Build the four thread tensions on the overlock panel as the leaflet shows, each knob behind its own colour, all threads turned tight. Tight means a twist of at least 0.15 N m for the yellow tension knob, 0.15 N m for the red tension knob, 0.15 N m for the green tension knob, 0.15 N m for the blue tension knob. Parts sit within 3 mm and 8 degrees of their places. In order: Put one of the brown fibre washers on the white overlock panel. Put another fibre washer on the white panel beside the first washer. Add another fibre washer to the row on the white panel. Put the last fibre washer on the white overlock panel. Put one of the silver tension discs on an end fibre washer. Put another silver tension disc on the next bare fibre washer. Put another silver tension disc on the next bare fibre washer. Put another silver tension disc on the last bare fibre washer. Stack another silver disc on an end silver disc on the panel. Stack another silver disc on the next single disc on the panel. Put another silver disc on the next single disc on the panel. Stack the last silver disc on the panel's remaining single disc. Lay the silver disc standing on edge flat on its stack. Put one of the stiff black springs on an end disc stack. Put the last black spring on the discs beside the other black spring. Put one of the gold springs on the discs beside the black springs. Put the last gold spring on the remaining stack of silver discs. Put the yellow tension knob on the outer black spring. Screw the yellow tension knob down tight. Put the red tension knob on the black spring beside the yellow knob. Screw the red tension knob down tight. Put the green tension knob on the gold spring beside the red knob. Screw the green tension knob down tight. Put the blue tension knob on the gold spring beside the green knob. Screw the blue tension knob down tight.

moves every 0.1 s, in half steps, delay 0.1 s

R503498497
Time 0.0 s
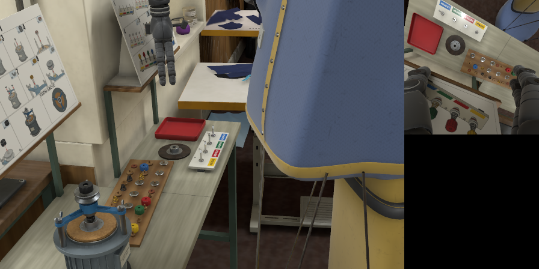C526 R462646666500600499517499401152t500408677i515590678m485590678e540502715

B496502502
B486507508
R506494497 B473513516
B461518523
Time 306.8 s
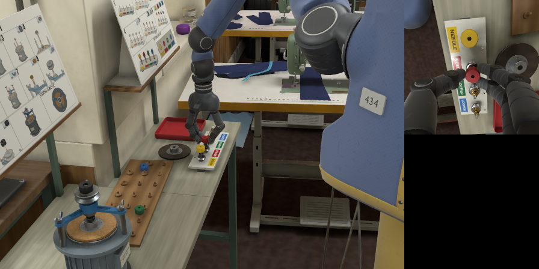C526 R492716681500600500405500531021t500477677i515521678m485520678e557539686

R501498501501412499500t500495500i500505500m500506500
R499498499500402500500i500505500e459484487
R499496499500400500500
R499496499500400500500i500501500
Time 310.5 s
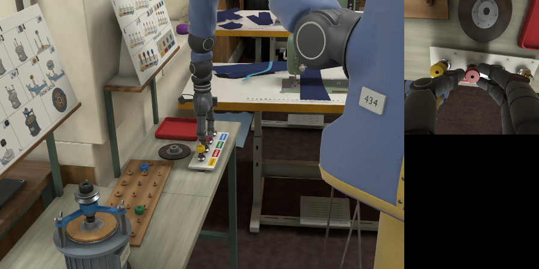C526 R492716681500600500517500599019t500478676i515519678m485520678e504521657

R503496500501502501500t500518493i500487495
R501496501501532501500t500518493i500486495m500487495
R500496500500572500500t500519492i500485494m500486495
R500496500500594500500t500522491i500484494m500485494e532510527
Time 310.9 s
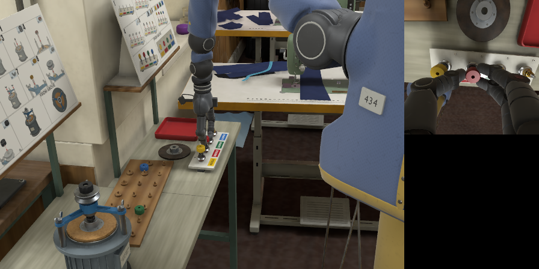C526 R492716681500600500527500596018t500479676i515519678m485520678e505521658

R500496500501598501500t500524489i500482493m500483493
R501496501501598501500
R500496500500596500500t500523490
R501496499500596500500e534514526
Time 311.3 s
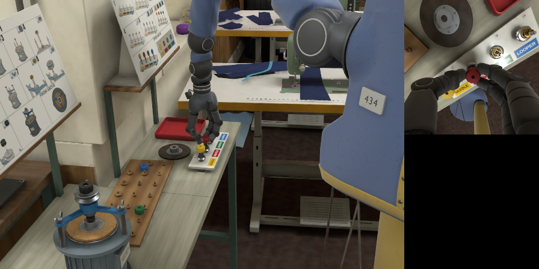C526 R491716681500600500584500554017t500479676i515518678m485520678e513521662

R501496499501598501500
R501496499501598501500
R501496499500596500500
R501496499500596500500e532518527
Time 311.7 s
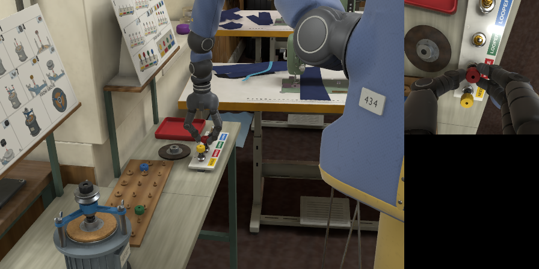C526 R491716681500600500598500482017t500479676i515518678m485519677e521523667

R501496499501598501500
R501496499501598501500
R501496499500596500500
R501496499500596500500e534522523
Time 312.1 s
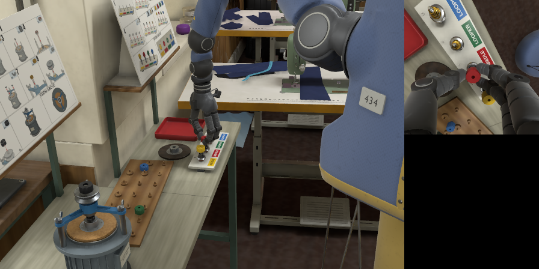C526 R492716682500600500559500419017t500479676i515518678m485519677e529525672

R501496499501596501500
R501496499501596501500
R500496497500596500500
R499496499500598500500e532528524
